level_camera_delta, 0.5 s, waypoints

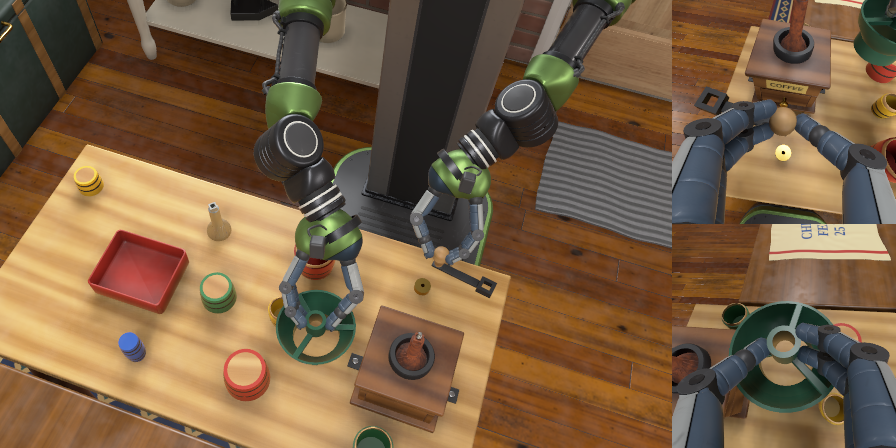R -4 816 333, -13 64 -75, -99 0 17, 22, tips 0 -20 145, 12 19 146, -12 19 146. L 182 835 449, -19 64 -75, -97 0 25, 15, tips 0 17 144, 12 -15 146, -12 -16 145. Base. Camera 990, 2 86 51, 100 -3 0

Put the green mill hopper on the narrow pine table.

R498594501500500500485t500513495i500489496m500489496 L500500500500500500485t500485494i500514494m500512496 B500500500
